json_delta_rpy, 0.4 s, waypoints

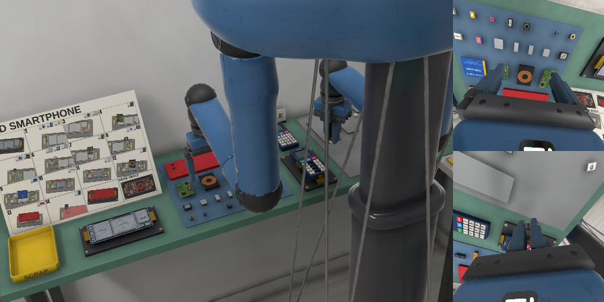R 384 -136 65, 0 0 -100, -83 -56 0, 13. L 373 239 82, 0 0 -100, 0 100 0, 94. Base. Camera -842 539 1006, 79 -23 -57, -34 -94 -9

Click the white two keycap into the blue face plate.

{"right": {"position": {"x": -31.5, "y": 66.7, "z": 0.1}, "rotation": {"roll": 0.5, "pitch": 0.1, "yaw": 40.5}, "grip": 0.09}, "left": {"position": {"x": -0.2, "y": -0.1, "z": 0.3}}, "base": {"forward": 0.1, "left": 0.0, "turn_left": 0.0}}
